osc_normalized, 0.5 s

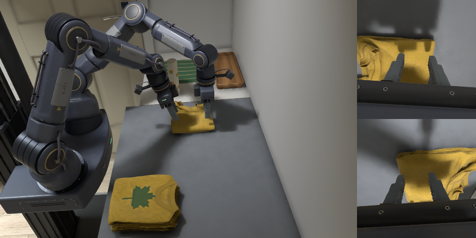R 439 89 854, 28 0 -96, -3 100 -1, 42. L 561 91 852, 0 -5 -100, 0 -100 5, 42. Base. Camera 495 -839 1538, -4 79 -61, 100 -1 -8

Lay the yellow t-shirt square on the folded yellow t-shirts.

[0.024, -0.147, -0.138, 0.017, 0.046, -0.027, 0.24, -0.001, -0.157, -0.137, 0.064, -0.002, 0.003, 0.24, 0.000, 0.000, 0.000]
